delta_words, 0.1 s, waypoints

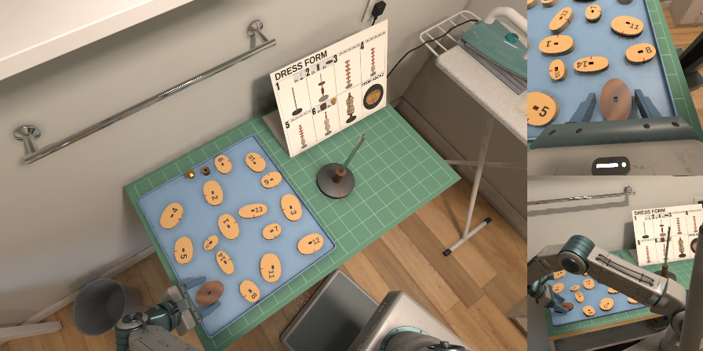R -147 869 7, 56 74 38, 56 0 -83, 69. Camera 893, 1 92 38, 100 -1 0

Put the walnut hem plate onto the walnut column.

R right 1 down 1 tipaway 0
